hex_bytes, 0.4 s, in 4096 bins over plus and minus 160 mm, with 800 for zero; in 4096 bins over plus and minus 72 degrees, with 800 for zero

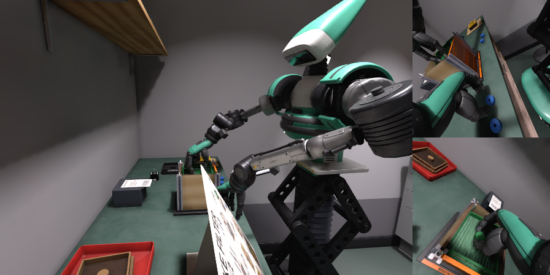R -34 312 821, 1 100 1, -99 1 -13, 17, tips 16 29 125, 23 61 125, 5 63 124, -10 43 56, -22 42 51. L 93 395 667, 0 100 0, 34 0 -94, 37, tips 15 -21 124, 24 -73 125, 6 -73 125, -10 -40 66, -21 -39 60. Base. Camera 450, 0 21 98, 100 0 0

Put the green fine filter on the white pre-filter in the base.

7D17F1892800800800FA17EC7C480A8048278098008138098008008008008008008008008008008008009B6800800800800800800800800800800800800800800800800800800
